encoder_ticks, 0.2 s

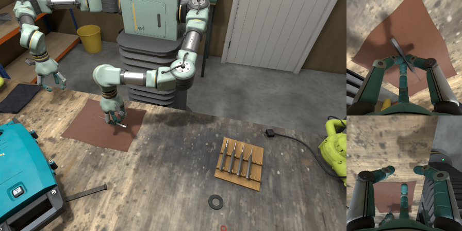R joints 97 67 -104 113 -121 98 44, 429 -366 111, 0 0 -100, -88 48 0, 48, tips 0 -32 147, 28 16 146, -28 16 146. L joints 76 8 -84 86 -144 112 32, 509 -26 60, 6 0 -100, 99 -14 6, 6, tips 0 12 147, 7 -8 146, -8 -8 145. Torso joints 311. Base. Camera 1035 388 787, -64 -18 -74, -28 96 1
3150,2808,868,3332,675,3168,2550,48,0,-32,147,28,16,146,-28,16,146,2916,2142,1093,3023,410,3323,2408,6,0,12,147,7,-8,146,-8,-8,145,311,0,0,2048

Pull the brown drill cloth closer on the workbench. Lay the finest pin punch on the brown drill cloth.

3150,2807,868,3333,675,3168,2551,49,0,-33,147,28,16,146,-28,16,146,2904,2042,1071,2925,403,3288,2522,0,0,6,144,3,-2,143,-5,-3,142,311,0,0,2048
